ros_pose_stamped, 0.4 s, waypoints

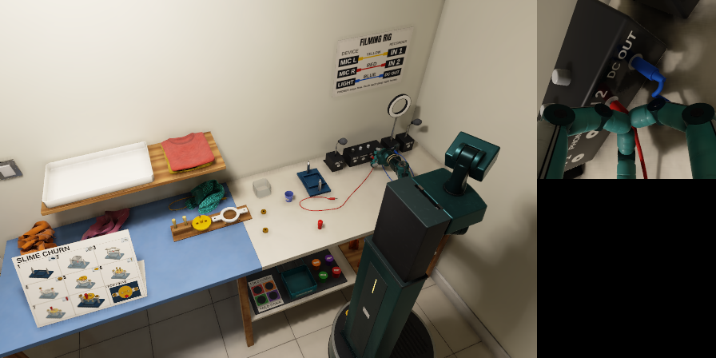R 298 703 841, 1 74 -67, -2 -67 -74, 2, tips 0 -4 134, 10 6 138, -11 6 137. Base. Camera -824 -595 2196, 25 69 -68, 93 -37 -2
pose: {position: {x: 0.2985, y: 0.7030, z: 0.8405}, orientation: {x: -0.914, y: 0.010, z: 0.000, w: 0.406}}
gripper: {position: 0.0016}
thumb: {thumb_x: 0.0000, thumb_y: -0.0040, thumb_z: 0.1335}
index: {index_x: 0.0097, index_y: 0.0056, index_z: 0.1376}
middle: {middle_x: -0.0105, middle_y: 0.0061, middle_z: 0.1365}
base: {forward: 0.0000, left: 0.0000, turn_left: 0.000}

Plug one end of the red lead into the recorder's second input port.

pose: {position: {x: 0.2974, y: 0.7137, z: 0.8424}, orientation: {x: -0.913, y: 0.009, z: -0.001, w: 0.408}}
gripper: {position: 0.0000}
thumb: {thumb_x: 0.0000, thumb_y: -0.0040, thumb_z: 0.1346}
index: {index_x: 0.0007, index_y: 0.0006, index_z: 0.1327}
middle: {middle_x: -0.0023, middle_y: 0.0019, middle_z: 0.1327}
base: {forward: 0.0000, left: 0.0000, turn_left: 0.001}
